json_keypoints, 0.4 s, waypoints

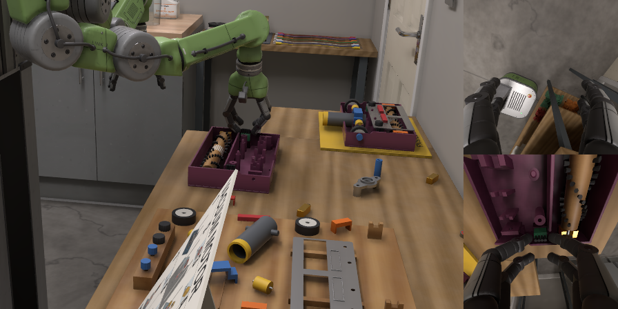R 440 212 55, 0 25 -97, -100 7 2, 25, tips 18 -21 146, 18 20 146, -18 19 145, -18 -19 146. L 90 529 57, 0 0 -100, 92 39 0, 126, tips 18 74 147, 18 -74 147, -18 -74 147, -18 74 147. Base. Camera 518 -1261 524, -7 93 -35, 99 9 4
{"right": {"points": [439.5, 181.1, 170.9, 462.0, 210.1, 54.5, 417.1, 213.1, 55.2], "thumb": [18.2, -20.5, 146.1], "index": [18.4, 20.5, 146.1], "middle": [-18.4, 18.6, 145.4], "ring": [-18.4, -18.8, 145.8]}, "left": {"points": [90.5, 528.7, 177.1, 157.5, 557.7, 57.1, 23.2, 500.2, 57.1], "thumb": [18.4, 74.0, 146.6], "index": [18.4, -74.1, 146.5], "middle": [-18.4, -74.1, 146.5], "ring": [-18.4, 74.1, 146.5]}, "base": [0.0, 0.0, 0.000]}

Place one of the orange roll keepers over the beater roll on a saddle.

{"right": {"points": [439.6, 181.1, 188.9, 462.3, 210.1, 72.4, 416.8, 213.1, 73.2], "thumb": [18.7, -20.9, 146.5], "index": [18.4, 20.5, 146.4], "middle": [-18.4, 20.6, 146.1], "ring": [-18.4, -20.9, 146.5]}, "left": {"points": [90.4, 528.0, 177.5, 157.7, 557.6, 57.8, 23.4, 500.1, 57.3]}, "base": [-0.6, -0.3, 0.000]}
